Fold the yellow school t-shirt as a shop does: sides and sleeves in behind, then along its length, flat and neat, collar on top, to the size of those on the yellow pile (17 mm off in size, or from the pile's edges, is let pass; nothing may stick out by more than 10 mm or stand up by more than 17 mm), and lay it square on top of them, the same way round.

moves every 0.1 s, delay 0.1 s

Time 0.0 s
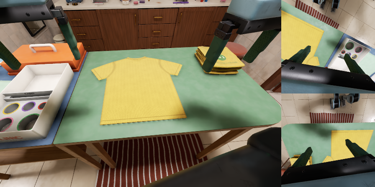C549 R551537309499600501404500471110e617483268 L449535306500600500404500471110e396496253 E483549

hold
B502499496
B506497486
B511493472
B516490459
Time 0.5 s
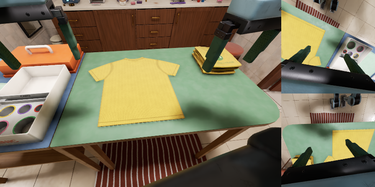C549 R551537309499600501404500471110e617483268 L449535306500600500404500471110e396496253 E483549

B521487448
B525485439
B527483432
B529482428
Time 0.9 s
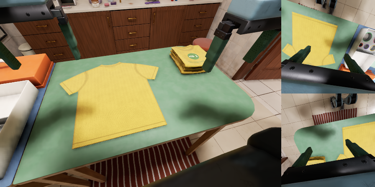C549 R551537309499600501404500471110e617483268 L449535306500600500404500471110e396496253 E483549

B529481428
B528482429
B526483433
B524485440
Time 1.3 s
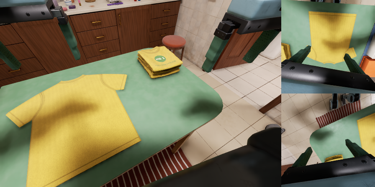C549 R551537309499600501404499470110e617483268 L449535306500600499404499471110e396496252 E483549

B520488450
B515491461
B510494474
B505497488
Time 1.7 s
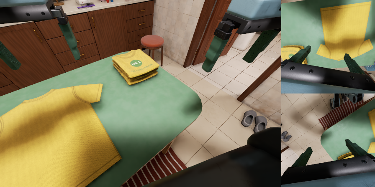C549 R551538309499600501404499470110e617483268 L449535306499600499404499471110e396496252 E483549

hold
hold
hold
hold
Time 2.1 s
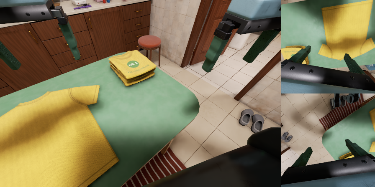C549 R551537309499600501404500470110e617483268 L449535306500600500404500471110e396496253 E483549

hold
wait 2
E504500
E522501
E552503
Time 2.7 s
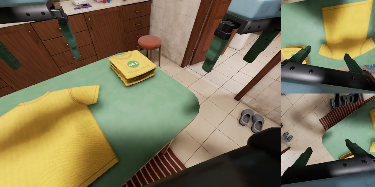C549 R551537308499600501404500471110e617483267 L450535307500600500404500472110e396496254 E483549

E586505
E613507
E627508
E624508
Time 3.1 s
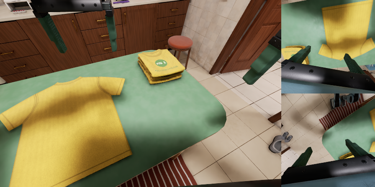C550 R576537284500600501400500509110e622482222 L481534320500600500400500509110e412496290 E505550

E607506
E576504
hold
hold
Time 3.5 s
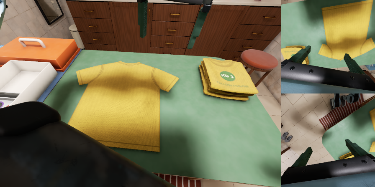C552 R591537246500600501414500550110e606482170 L520534320500600500414500551110e445495322 E530552

hold
hold
hold
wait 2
L505504505500499500496
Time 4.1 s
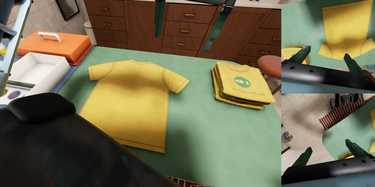C552 R591537243500600501416500553110e603482167 L523534319500600500416500554110e448495324 E532552

L509508510500497500490
L512512513500496500500
L513513514500496500492
L514515516500496500500
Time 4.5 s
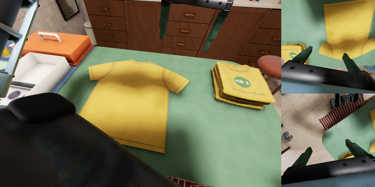C552 R591537243500600501416500553110e603482167 L528538323499600500414500550093e453498325 E532552

L515517517500496500492
L516520517500495500500
L517521517501494499491
L516523517501494499500
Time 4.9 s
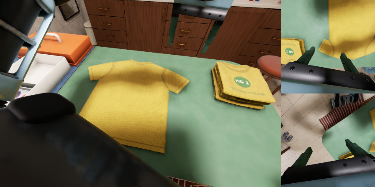C552 R591536243500600501416500553110e603482167 L535546330499600499410500544077e459503326 E532552

L515524517500494500490e515511500
L515526517500494500500e516510499
L515527515500494499491
L513527513501494499500
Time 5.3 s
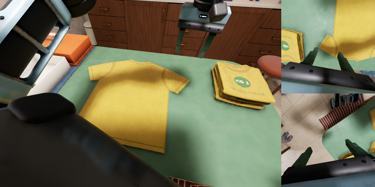C552 R591536243500600501416500553110e603482167 L541557338499600500406500535058e466509326 E532552

L512527513501494500493
L511526511500495500500
L510526509500495500496
L509526508500496500500
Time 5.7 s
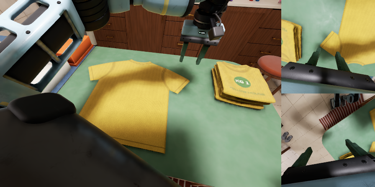C552 R591537243500600501416500553110e603482167 L547569343500600500404500527045e472516326 E532552

L507525507500497499497
L506523506501498499500
L505521505501498500500
L504519504500498500500
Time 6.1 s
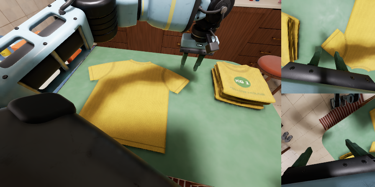C552 R591537243500600501416500553110e603482167 L550580346500600500403500523042e476522325 E532552

L503516503
L502509501
L501503500500500500497
L500500500500500500497
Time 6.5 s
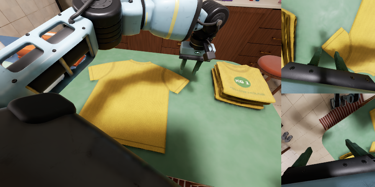C552 R591537243500600501416500553110e603482167 L551585347500600500402500521041e477524325 E532552

hold
hold
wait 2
R502500499500501500500
R505500496501502500500
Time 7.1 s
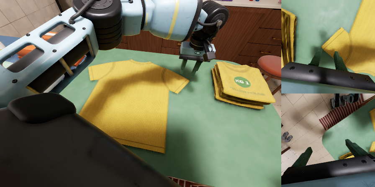C552 R591537243500600501416500554110e603482166 L551585347500600500402500521039e477524325 E532552

R509501493502504501500
R512501491502505501500
R514502489502506502500e503510484
R516504487503507502500e503514480
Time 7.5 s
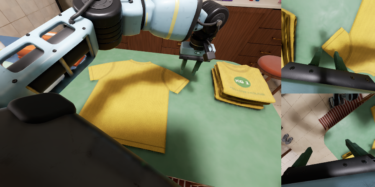C552 R596537239498600504420496560110e605486160 L551585347500600500402500521039e477524325 E532552

R517506486503508503500e505519478
R518508484503509504500e506523478
R518511484503509505500e507527477
R516515485504508505500e509532479
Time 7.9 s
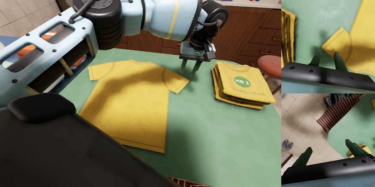C552 R604541232493599510429488569110e608497150 L551585347500600500402500521039e477524325 E532552

R513519486504507506500e509536481
R510522489503507507500
R507525493503505508500
R503527498503503508500
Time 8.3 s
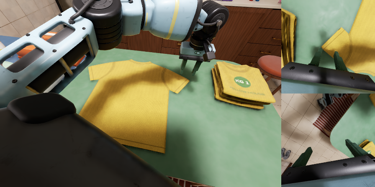C552 R609550227483597517438476575110e612515143 L551585347500600500402500521039e477524326 E532552

R498529503502502508500e511543501
R493529509501500508500e512542509
R488528514501497508500
R483527519501495507500e513544522
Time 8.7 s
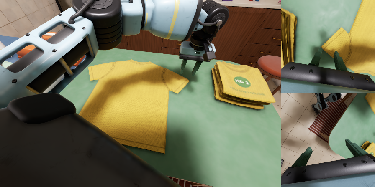C552 R606563231471594520442466574110e618537148 L551585347500600500402500521039e477524326 E532552

R479524524501493505500e511532529
R474521528500491504500e512532537
R470519529500489502500e510530543
R469514529500488500500e508522545
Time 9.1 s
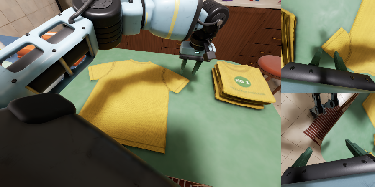C552 R595572243463592515434463565110e623551163 L551585347500600500402500521039e477524325 E532552

R468510528499488498500e506516549
R467508527499487496500e504510551
R467506525500487494500e502503549
R469504522500487493500e500498548
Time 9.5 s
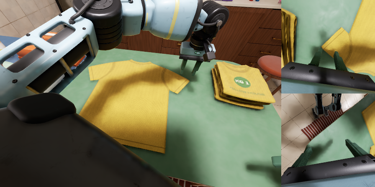C552 R581577255467594507421468552110e625556185 L551585347500600500402500521039e477524325 E532552

R471502519499488492500e498494546
R474501517500489491500e495491544
R477500514500489490500e494488540
R479500511500490490500e494486535
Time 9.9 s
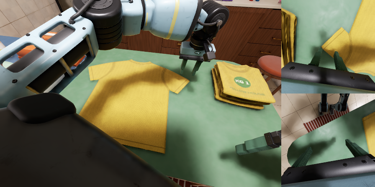C552 R569577263480598501409481536110e624552205 L551585347500600500402500521039e477524325 E532552

R482500510501491490500e493485531
R486500508501493491500e493487526
R489500506500494492500e493488522
R491500505500495493500e494489518
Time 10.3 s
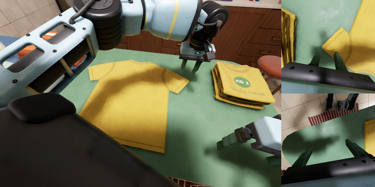C552 R562577266494600500403494525110e620546217 L551585347500600500402500521039e477524325 E532552

R493500504501496495500e495491513
R496500502500497497500e497494508
R498500501500499498500
hold
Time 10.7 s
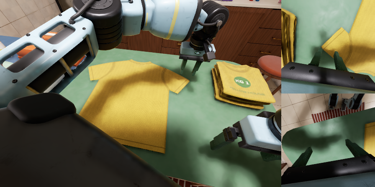C552 R560577268500600500402500521110e619543222 L551585347500600500402500521039e477524325 E532552

hold
hold
R493500501500500500494e498493505 L500501500
R486500502500500500485e495485510 L500502500
R481501503e494484513 L499503500
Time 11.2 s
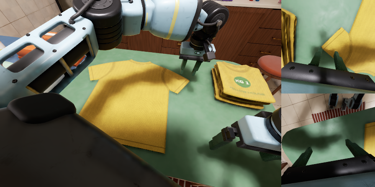C552 R558577268500600500402500521100e618540224 L551585347500600500402500521039e477524326 E532552

R478502504500500500489e490484517 L499503500
R476504504e490490518 L500504500
R474504504500500500488 L500503500
R473506504 L500505499
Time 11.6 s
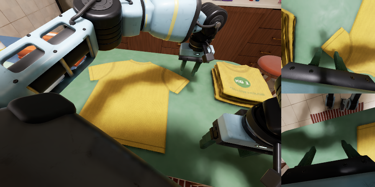C552 R548579270500600500402500521077e613536232 L551587347500600500402500521039e477525326 E532552

R472507505500500501488 L500504500
R471509504 L499505500
R471510504501500500488 L499505499
R472510504 L499504499
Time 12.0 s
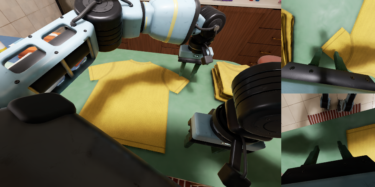C552 R535582272500600500402500521053e605537243 L550589347500600500402500521039e476526326 E532552

R473510504500500500491 L499504500
R474510504 L500504500
R476510504 L500504500
R479511503 L500503500
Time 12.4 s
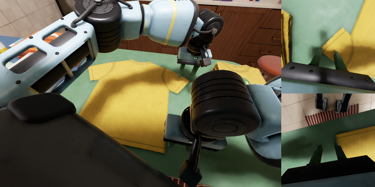C552 R524587274500600500402500521039e596540251 L550591346500600500402500522039e476527326 E532552

R482511503500500500497 L499503500
R484511502 L499503500
R487509502 L500502500
R493505501
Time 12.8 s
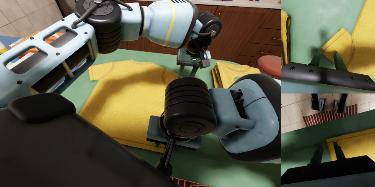C552 R516591275500600499402501521036e589543255 L550592346500600500402500522039e476528326 E532552

hold
R500500500
hold
R500501500 L499501500
R498504500 L498504500
